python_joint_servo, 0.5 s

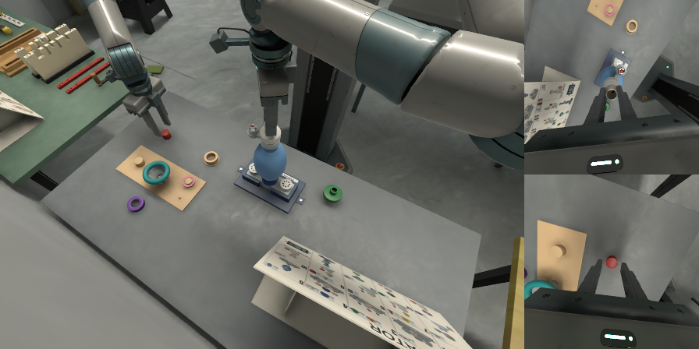R joints 67 63 -103 115 -116 65 -39, 456 -368 52, 0 0 -100, -99 -13 0, 44. L joints 87 26 -89 129 -93 91 -130, 431 59 283, 0 0 -100, -79 -61 0, 25. Torso joints 764. Base. Camera 767 260 713, -43 -29 -86, -53 85 -2
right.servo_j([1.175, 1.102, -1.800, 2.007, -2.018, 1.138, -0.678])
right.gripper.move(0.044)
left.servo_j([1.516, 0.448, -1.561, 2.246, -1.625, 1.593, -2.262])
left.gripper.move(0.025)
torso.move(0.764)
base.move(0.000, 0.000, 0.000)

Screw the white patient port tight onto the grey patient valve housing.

right.servo_j([1.180, 1.105, -1.798, 2.013, -2.015, 1.143, -0.678])
left.servo_j([1.537, 0.451, -1.577, 2.246, -1.612, 1.574, -2.856])
left.gripper.move(0.040)
torso.move(0.761)
